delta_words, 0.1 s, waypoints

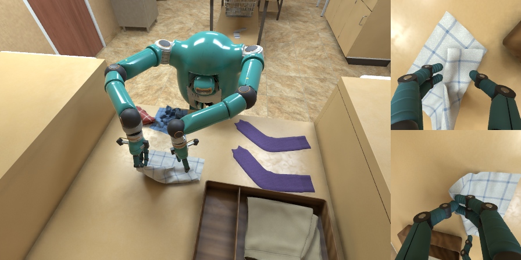R -261 742 440, -3 97 -23, 12 23 97, 0, tips 0 -3 141, 12 6 144, -12 6 145. L -92 812 477, 3 100 -7, 39 -7 -92, 50, tips 0 34 145, 12 -32 147, -12 -33 147. Base. Camera 878, -4 77 64, 100 5 0

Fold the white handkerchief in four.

R right 0 tipaway 0 open 1t500512493i500488495m500487494 L down 7 away 1 tipaway 1 cw 3 close 6t500496499i500504499m500504500 B500500500
